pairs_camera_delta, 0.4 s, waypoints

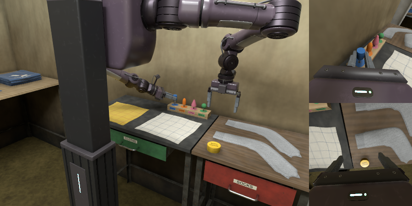R 309 18 997, -2 93 35, 85 20 -49, 110. L 121 -34 1345, 93 32 19, 7 36 -93, 23. Base. Camera 1327, 1 -93 -36

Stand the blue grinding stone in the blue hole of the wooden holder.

R: position x=+1 y=+0 z=+0 | L: position x=+0 y=+5 z=+3 rotation rx=+0.1 ry=-0.2 rz=-0.4 grip=-23 | base forward=+0 left=+0 turn_left=+0.0
